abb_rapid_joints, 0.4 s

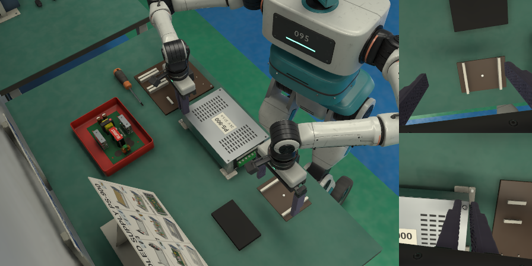R joints 76 56 -69 114 -94 101 -104, 415 -252 84, 0 0 -100, -33 -95 0, 15. L joints 111 34 -103 83 -73 91 -148, 519 191 167, 0 0 -100, -26 -97 0, 128. Torso joints 301. Base. Camera 1035 475 1267, -40 -43 -81, -65 75 -8
T_ROB_R: MoveAbsJ [75.6,55.9,-69.0,114.3,-93.9,101.2,-104.5], vmax, fine, tool0;
T_ROB_R: g_MoveTo 14.7;
T_ROB_L: MoveAbsJ [111.0,34.1,-103.5,83.3,-72.7,90.7,-147.5], vmax, fine, tool0;
T_ROB_L: g_MoveTo 128.0;
Set_torso [300.5];
Set_base [0.0,0.0,0.0];

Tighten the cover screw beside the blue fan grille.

T_ROB_R: MoveAbsJ [76.1,55.7,-69.8,113.8,-93.6,101.1,-159.1], vmax, fine, tool0;
T_ROB_L: MoveAbsJ [110.9,34.1,-103.5,83.4,-72.8,90.6,-147.5], vmax, fine, tool0;
